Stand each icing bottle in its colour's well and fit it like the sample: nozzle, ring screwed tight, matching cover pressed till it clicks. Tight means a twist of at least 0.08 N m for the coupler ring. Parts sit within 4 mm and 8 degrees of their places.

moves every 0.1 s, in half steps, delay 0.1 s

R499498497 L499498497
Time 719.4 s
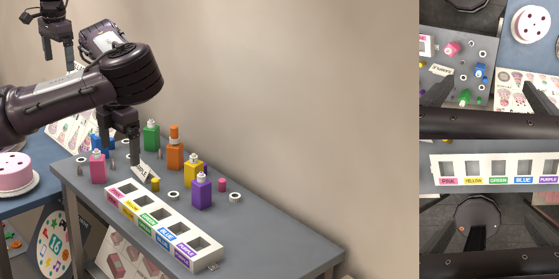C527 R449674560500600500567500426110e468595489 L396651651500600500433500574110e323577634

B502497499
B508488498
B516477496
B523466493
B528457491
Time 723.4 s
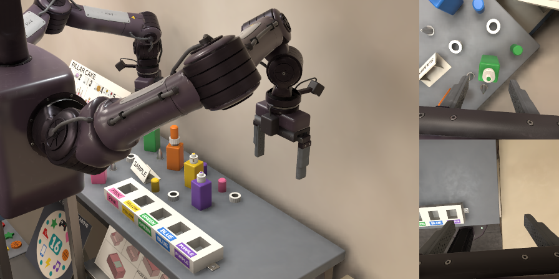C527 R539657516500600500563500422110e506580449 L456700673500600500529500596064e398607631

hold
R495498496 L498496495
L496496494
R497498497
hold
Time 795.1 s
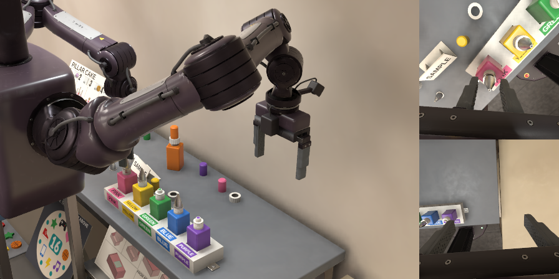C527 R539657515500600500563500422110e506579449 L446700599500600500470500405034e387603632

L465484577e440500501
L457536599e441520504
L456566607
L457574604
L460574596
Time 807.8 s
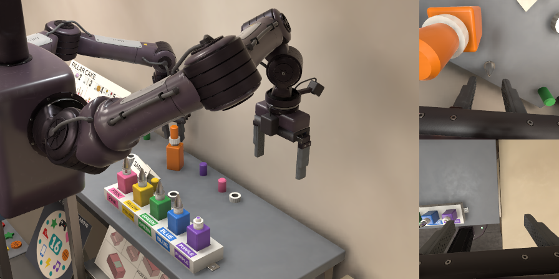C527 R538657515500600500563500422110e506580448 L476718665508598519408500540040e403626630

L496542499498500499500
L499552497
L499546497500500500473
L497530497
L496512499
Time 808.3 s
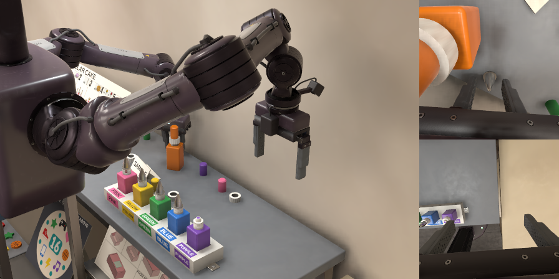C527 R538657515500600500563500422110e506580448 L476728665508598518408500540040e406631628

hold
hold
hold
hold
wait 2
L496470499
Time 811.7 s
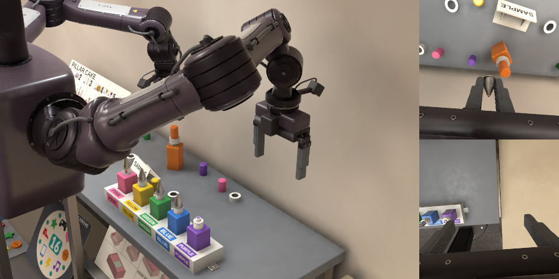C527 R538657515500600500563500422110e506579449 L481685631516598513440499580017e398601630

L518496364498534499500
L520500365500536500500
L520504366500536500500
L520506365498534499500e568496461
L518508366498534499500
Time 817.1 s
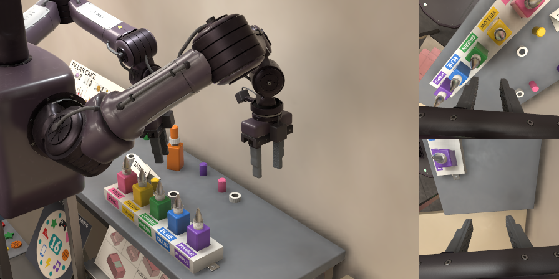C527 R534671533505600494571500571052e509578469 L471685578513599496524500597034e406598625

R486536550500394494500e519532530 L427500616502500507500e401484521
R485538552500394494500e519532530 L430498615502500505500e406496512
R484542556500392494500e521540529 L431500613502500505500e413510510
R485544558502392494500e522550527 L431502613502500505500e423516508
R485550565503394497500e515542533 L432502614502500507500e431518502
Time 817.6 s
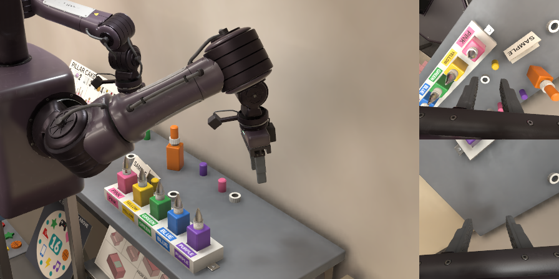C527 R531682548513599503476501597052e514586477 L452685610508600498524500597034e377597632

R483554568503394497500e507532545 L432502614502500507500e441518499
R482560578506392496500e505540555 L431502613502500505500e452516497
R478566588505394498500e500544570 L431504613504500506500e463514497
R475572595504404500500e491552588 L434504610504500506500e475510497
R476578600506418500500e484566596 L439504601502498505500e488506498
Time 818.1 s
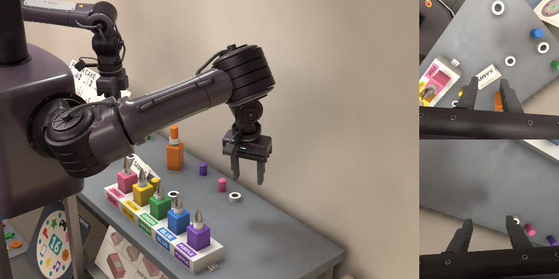C527 R526698569505599516405500530052e516597491 L433686642503600498524501597034e360602631

R475578597506440500500e471572600 L455502575
R477570592504460500500e459572598 L473500545503500503500
R481550568503478499500e461564575 L489496519
R488532538
R497512514
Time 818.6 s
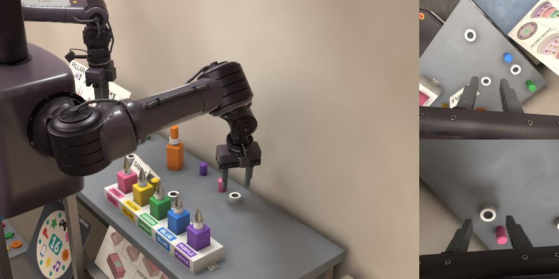C527 R520718595496598519402500479052e508614515 L422687661500600499524501597034e356603631

R499502502502500501500 L500496494
hold
hold
hold
hold
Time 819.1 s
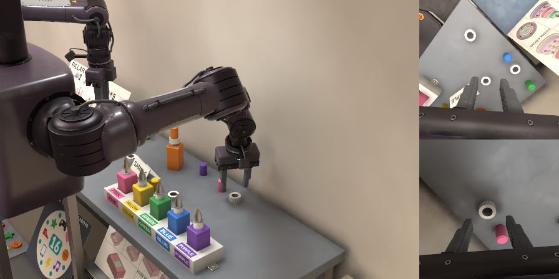C527 R520720597495598519402500479052e507617517 L423687660500600500524500597034e356603631

R500498496 L502498494
R502498494 L503498492
R502498494
hold
hold
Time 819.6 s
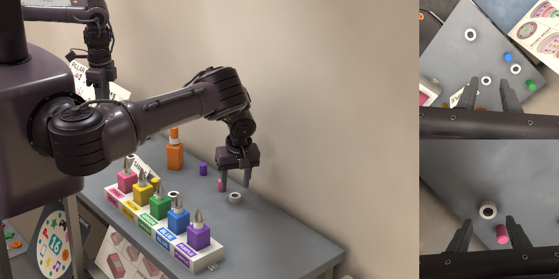C527 R520720597496598519402500479052e507617517 L423687660500600500524500597034e357603631

R499516497
R499534497
R500542496
R501538496501500498472
R500524496
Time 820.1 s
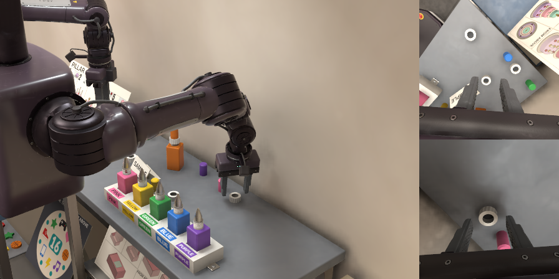C527 R520726597495598519402500479052e506621518 L423687660500600500524500597034e357603631

R499508497
hold
hold
hold
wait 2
R500472496
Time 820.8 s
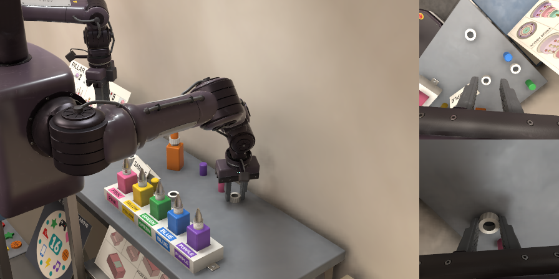C527 R520730597496598519402500479030e505623519 L423687660500600500524500597034e357603631

R500446496
R499434497
R497440497
R498464495
hold
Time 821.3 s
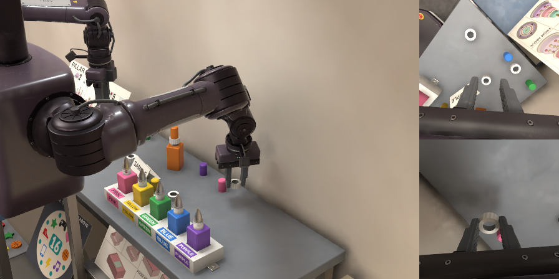C527 R520717597496598520402501479030e507615517 L423687660500600500524500597034e357603631

R499498497
hold
R498496495500498500500
R496486488500494500500
R492474476500490500500
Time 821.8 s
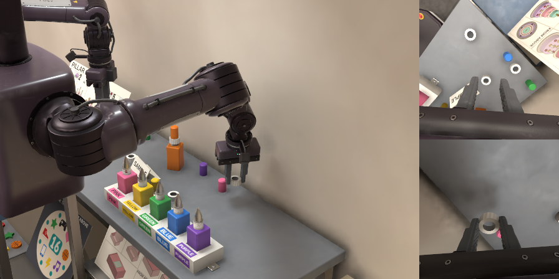C527 R520716597496598519402500478030e507614516 L423687660500600500524500597034e357603631

R481460448502480501500
R470450419499470502500
R465446399499464502500
R459448391499462502500
R457454390499460502500
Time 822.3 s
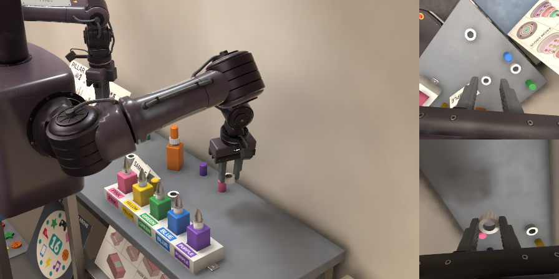C527 R514705582492598518410501457030e514602500 L423687660500600500524500597034e357603631

R457456390497460501500
R456460388498460499500e508476409
R457464386500462500500e504488403
R458472389499464502500e499496410
R461480398497466501500e500512419
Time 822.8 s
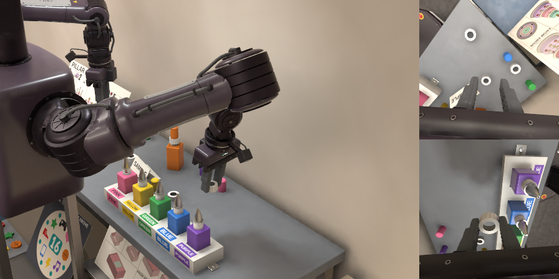C527 R502693552486598515431501427030e517593473 L423687660500600500524500597034e357603631

R472496426497474501500e500518447
R484508456497484501500
R494508481
R498502495500498500500
hold
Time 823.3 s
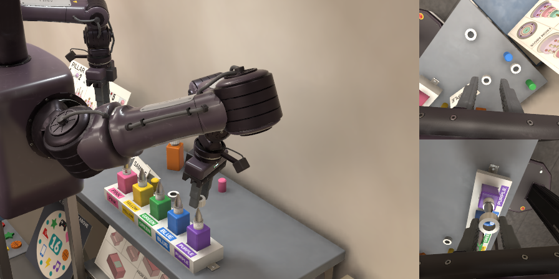C527 R496692536483598510447500415030e517596459 L423687660500600500524500597034e357603631

hold
R498510495
R498522495
R499532497
R500536500500498500500e510524514
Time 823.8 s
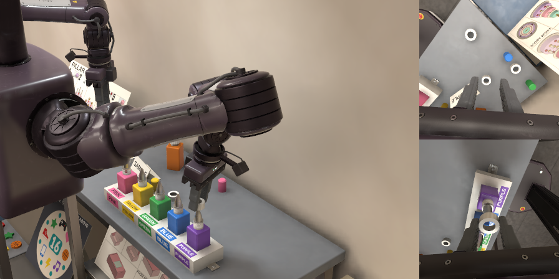C527 R495695535483598510447500415030e517597460 L423687660500600500524500597034e357603631

R501532498500492500500e510528512
R500526496501484498500e508522514
R500516496501468498500
R499510497500452500500
R499508497500444500500
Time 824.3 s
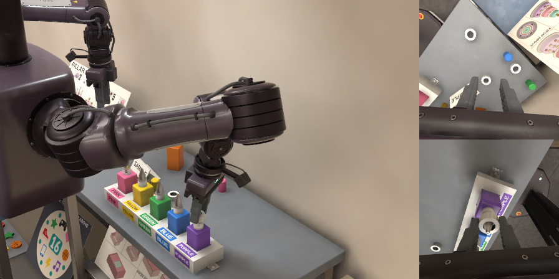C527 R495703535482598508460500408030e519602463 L423687660500600500524500597034e357603631

R499508497500442500500
R499510497500448500500
R500512496500458500500
R499508497500476500500
R500502496500492500500
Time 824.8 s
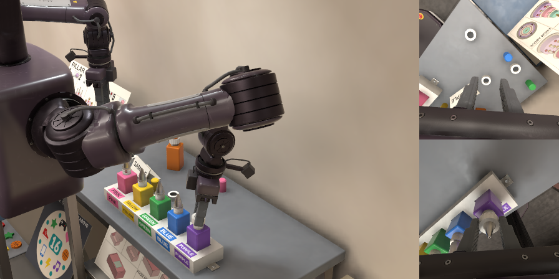C527 R495705535480598499508500400030e519600472 L423687660500600500524500597034e357603631

R500502496
hold
R500502496500506500500
R500502496500532500500
R499502497500562500500
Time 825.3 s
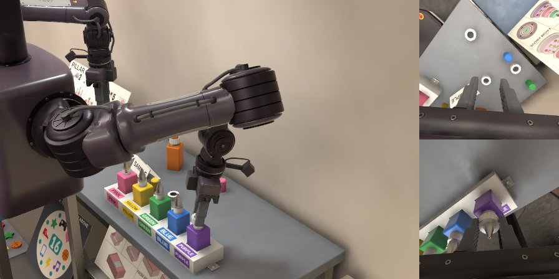C527 R495705535480598498511500401030e519600472 L423687660500600500524500597034e357603631

R499502497500588500500e503520458
R500502496500608500500
R500502496500616500500
R501502498500618500500e499520468
R501502498500618500500
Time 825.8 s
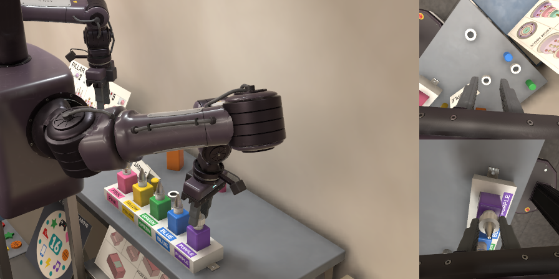C527 R495705536485598513434500425030e519606460 L423687660500600500524500597034e357603631

R501502498500616500500
R501502496500616500500e504510508
R500502496500614500500
R500502496500612500500
R500502496500612500500
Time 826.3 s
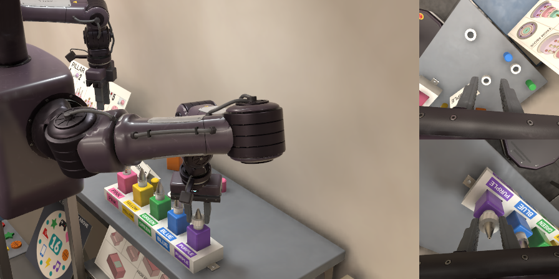C527 R496705536505598519403500523030e520609460 L423687660500600500524500597034e357604631

R500502496500612500500
R500502496500612500500
R500502496500612500500e498488574
R500502496500612500500e488452579
R500502496500614500500e482450572
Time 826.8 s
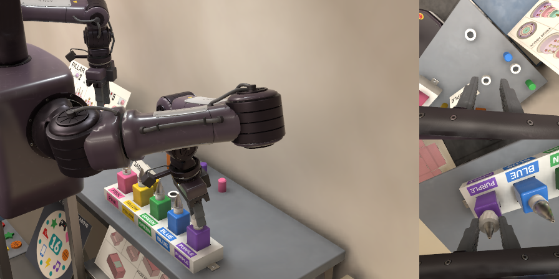C527 R496705536519598506472500596030e521609476 L423687660500600500524500597034e357603631

R500502496500616500500e484472554
R500502496500616500500e487480542
R500502496500616500500e488484532
R498502495503618499500e491488518
R497502497503618499500
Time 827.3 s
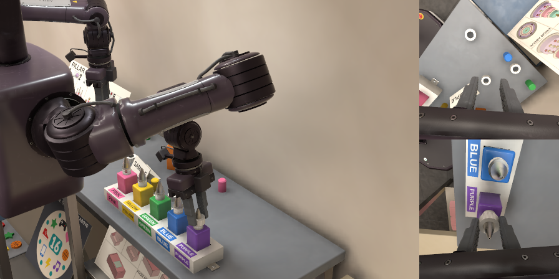C527 R496705535514598485572500570030e517599490 L423687660500600500524500597034e357603631

R499502497500616500500e509520488
R500502496500616500500
R499502497502616501500
R499502497502618501514e514530456
R499502497500606500512
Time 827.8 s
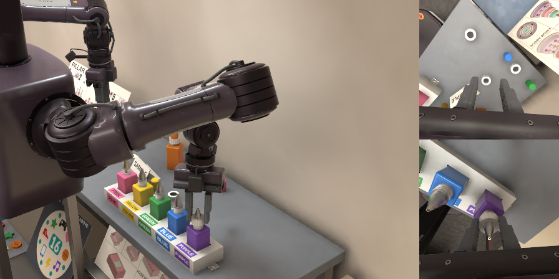C527 R495705535494598481595500468030e519604485 L423687660500600500524500597034e357603631

R499502497500588500500
R499500497500556500500
R501498498500524500500
hold
hold
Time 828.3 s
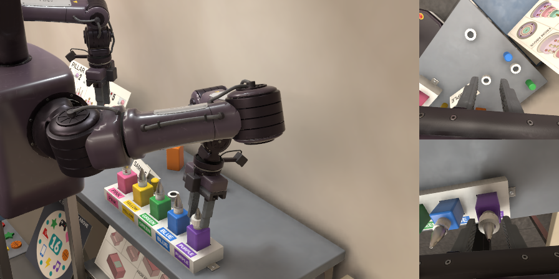C527 R495706535483598489555500416042e521609476 L423687660500600500524500597034e357603631

hold
hold
R500498496503470499500
R500498496503438499500e495482530
R499500497503414497500
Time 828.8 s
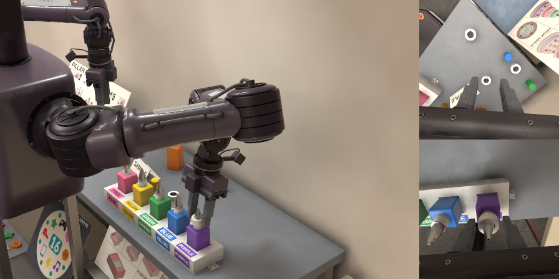C527 R496705535486598487567500426042e521609477 L423687660500600500524500597034e357603631

R500500500503398497500e490476543
R501498498503390499500
R501498496504386500500e488470527
R500500494504386500500
R500498496504388501500
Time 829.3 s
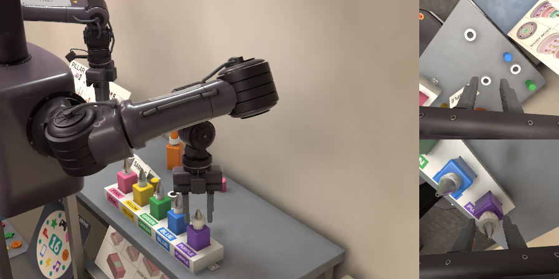C527 R496706535503599484599500517042e518601486 L423687660500600500524500597034e357603631

R501498498503388503500e493478502
R500498500503388503500
R501498498503388503500
R499500497503388503500e504500472
R499500497501386503500e511518464
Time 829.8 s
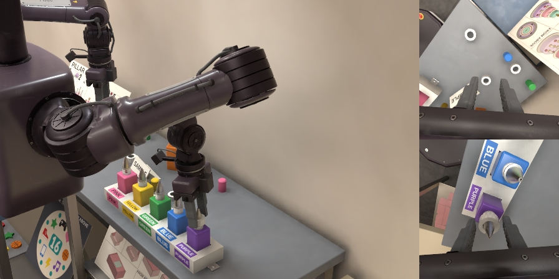C527 R496705535511599496532500595042e517596484 L423687660500600500524500597034e357603631

R499498497500386504500
R500498496499388504500
R499498497499388504500e503506469
R499500497499388504500e505518468
R501500498497388503500e508524473
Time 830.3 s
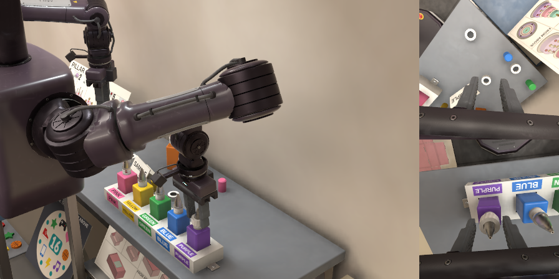C527 R496705535506600505432500573042e518598475 L423687660500600500524500597034e357603631

R501498498497386501500
R499500497497386501500
R499498497496386500500
R499498497496386499500
R499498497496388499500e499494515
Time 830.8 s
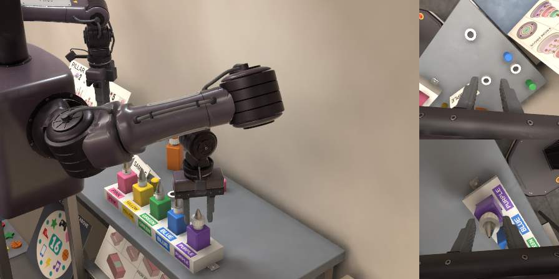C527 R496705535499600504404500473042e519599472 L423687660500600500524500597034e357603631

R499500497497388497500e501504513
R500500496497388497500
R500500496499390497482
R501498498499406497500
R499498497499428497500
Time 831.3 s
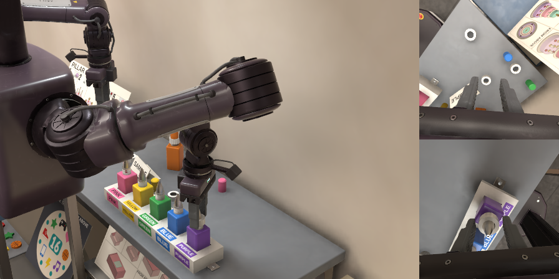C527 R496705535499600500475500403042e518597475 L423687660500600500524500597034e357603631

R499498497501460498500
R500500496500486500500
hold
hold
R499500497500502500504
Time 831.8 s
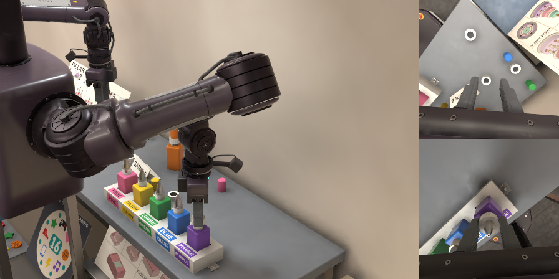C527 R496705535500600500501500400031e517595476 L423687660500600500524500597034e357603631

hold
hold
R499500497500528500500e501500503
R499500497500558500500
R499500497502582501500
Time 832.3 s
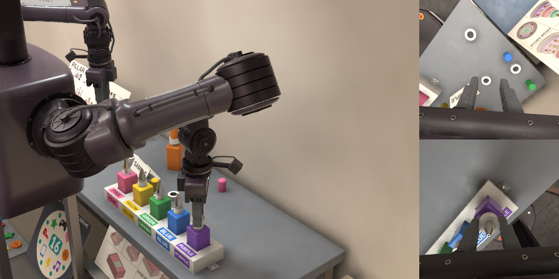C527 R496705535500600499485499401031e517595477 L423687660500600500524500597034e357603631

R501500496503600499500
R501500496500608500500e506518496
R500500496500610500500
R499500497500610500500
R499500497500610500500e503514499
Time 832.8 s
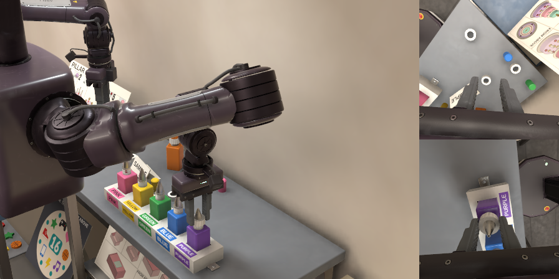C527 R496705535500600500410500457031e519600474 L423687660500600500524500597034e357603631

R499500497500610500500
R500500496500610500500
R500500496500610500500
R500500496500610500500
R500500496500610500500e501510503
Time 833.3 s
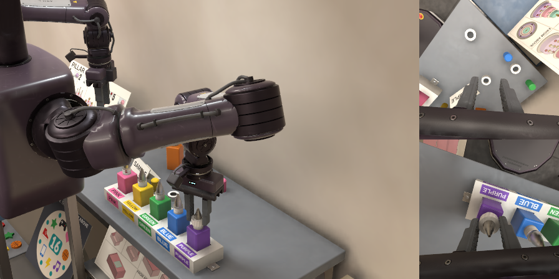C527 R496705535500600500418500557031e520605472 L423687660500600500524500597034e357604631

R501500496498610499500
R501500496498610499500
R501500498500610500500
R499500497500610500500
R500500496500610500500e500508504
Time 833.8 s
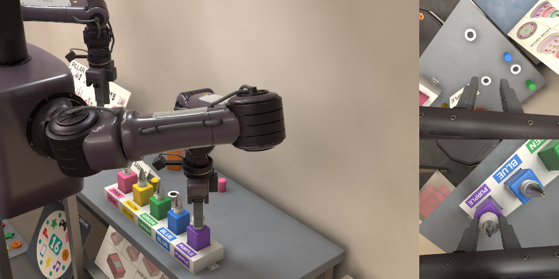C527 R496705535500600500509500600031e521610471 L423687660500600500524500597034e357603631

R500500496500608500500e497486508
R499500497500610500500
R499500497498610499500e502508505
R501500498500610500500
R501502496500610500500e500494504
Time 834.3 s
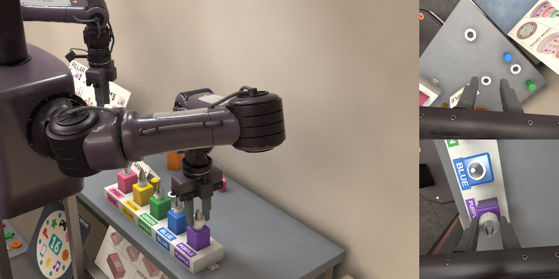C527 R496705535501600500591500543031e521610471 L423687660500600500524500597034e357603631

R500502496500610500500e500490506
R500502496500608500500
R500502496500606500515e503512499
R500502496502592501511
R500502496500570500500
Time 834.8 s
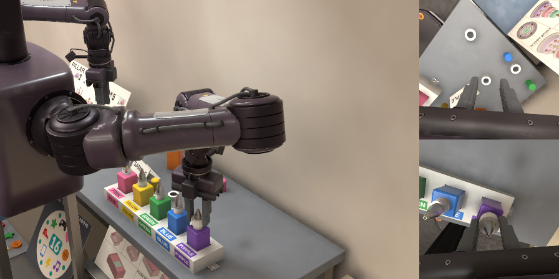C527 R496706535501600500584499445031e521611472 L423687660500600500524500597034e357603631

R499500497500538500500
R500498500502512501500
R499498497
R499498497500500500500
hold
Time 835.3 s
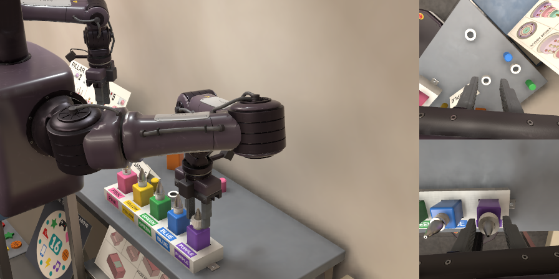C527 R496706535500600500567500426042e521613471 L423687660500600500524500597034e357603631

hold
hold
R500500496500472500500
R500500496500442500500e499490504
R499498497500416500500
R498498499500400500500
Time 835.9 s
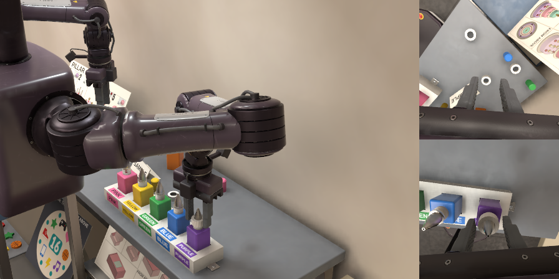C527 R496706535500600500582500442042e521612471 L423687660500600500524500597034e357603631

R501498498500394500500e497482508
R501500496500392500500
R499498497500390500500
R499498497500392500500e499486508
R499498497500392500500
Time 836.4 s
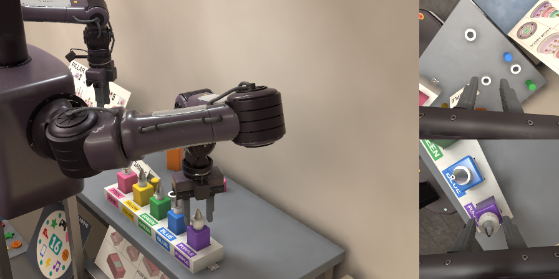C527 R496706535500600500593500538042e521608472 L423687660500600500524500597034e357604631

R499500497500392500500e497482508
R500500496500392500500
R501498498502390501500
R499498497500390500500e497482508
R500500496500392500500
